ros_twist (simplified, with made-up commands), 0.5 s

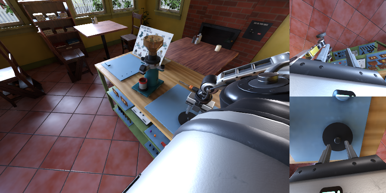R 162 -457 862, 0 0 -100, -99 -15 0, 44. L 360 240 1003, 0 0 -100, 87 -50 -1, 52. Base. Head -42 47. Camera 100 -53 1342, 51 -46 -73, -67 -74 0

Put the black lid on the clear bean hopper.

right_twist: {linear: {x: 0.003, y: 0.000, z: -0.007}, angular: {x: 0.00, y: 0.00, z: 0.00}}
right_gripper: {position: 0.044}
left_twist: {linear: {x: 0.000, y: 0.000, z: 0.000}, angular: {x: 0.00, y: 0.00, z: 0.00}}
left_gripper: {position: 0.052}
cmd_vel: {linear: {x: 0.000, y: 0.000}, angular: {z: 0.000}}
head: {pan: 0.00, tilt: 0.00}
